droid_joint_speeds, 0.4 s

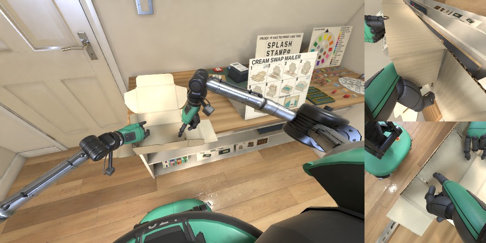R joints 60 45 -62 108 68 -97 -34, 422 -184 875, -1 -57 -82, 1 82 -57, 0, tips 27 84 86, 27 143 97, 5 40 64, -10 38 58, -19 35 100. L joints 29 51 -53 116 32 -32 -50, 493 96 820, 78 5 -62, 1 100 9, 24, tips 18 -24 122, 17 -93 124, 6 -33 87, -10 -30 81, -28 -88 109. Torso joints 260. Base. Head -14 45. Camera 123 -19 1308, 61 -17 -78, -24 -97 3

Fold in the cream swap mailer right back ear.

[-0.58, 0.96, 0.45, 0.44, 0.42, 0.83, 0.16, 1.00, 0.000, 0.000, 0.000, 0.000, 0.000, 0.000, 0.000, 0.000, 0.000, 0.000, 0.000, 0.000, 0.000, 0.000, 0.000, 0.00, 0.01, 0.00, 0.00, 0.00, 0.01, 0.00, 0.77, 0.000, 0.000, 0.000, 0.000, 0.000, 0.000, 0.000, 0.000, 0.000, 0.000, 0.000, 0.000, 0.000, 0.000, 0.000, 0.000, 0.000, 0.000, 0.000, 0.00, 0.00]
